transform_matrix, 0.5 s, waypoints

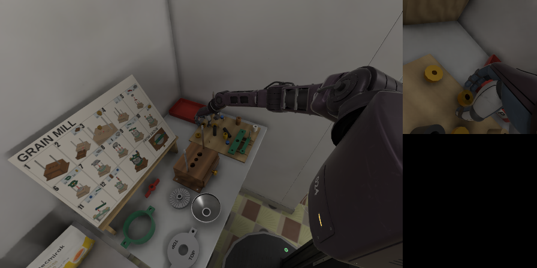R 483 -490 32, 0 1 -100, 100 -7 0, 39, tips 12 14 105, 20 65 105, 5 65 106, -9 34 55, -18 33 50. Base. Camera 262 182 742, 22 -63 -74, -96 -29 -4
matrix: 0.073 0.997 -0.002 0.483 0.997 -0.073 0.005 -0.490 0.005 -0.002 -1.000 0.032; gripper: 0.039; thumb: 0.012 0.014 0.105; index: 0.020 0.065 0.105; middle: 0.005 0.065 0.106; ring: -0.009 0.034 0.055; little: -0.018 0.033 0.050
base: 0.000 0.000 0.000

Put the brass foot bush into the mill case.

matrix: 0.074 0.997 -0.002 0.482 0.997 -0.074 0.005 -0.490 0.005 -0.002 -1.000 0.032; gripper: 0.027; thumb: 0.012 0.019 0.105; index: 0.020 0.058 0.106; middle: 0.005 0.058 0.106
